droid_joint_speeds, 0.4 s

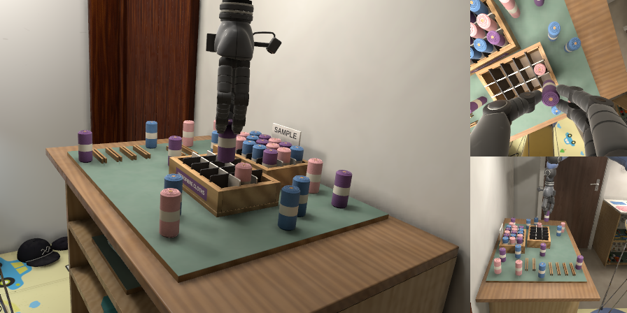R joints 114 39 -119 117 -71 10 -94, 683 -210 197, 0 -2 -100, -20 -98 2, 24, tips 0 -22 176, 15 23 178, -15 25 178. Torso joints 717. Base. Camera 480 -918 339, 29 92 -28, 96 -28 8

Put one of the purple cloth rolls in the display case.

[-0.04, -0.04, 0.01, -0.03, 0.02, -0.03, 0.02, 0.94, 0.000, 0.000, 0.000, 0.000, 0.000, 0.000, 0.000, 0.000, 0.000, 0.000, 0.000, 0.000, -0.002]
